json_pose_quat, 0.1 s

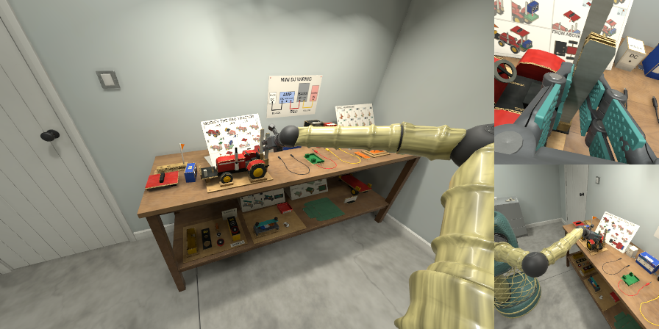R 869 -396 192, 85 0 -52, 0 -100 -1, 19. Base. Head -19 30. Camera 136 -30 550, 82 -28 -51, -33 -95 0
{"arm": {"position": [0.869, -0.396, 0.192], "rotation": [0.003, -0.872, 0.003, -0.490], "gripper": 0.019}, "base": [0.000, 0.000, 0.000], "head": [-0.331, 0.531]}

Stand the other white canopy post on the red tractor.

{"arm": {"rotation": [0.005, -0.872, 0.003, -0.490], "gripper": 0.031}, "head": [-0.329, 0.531]}
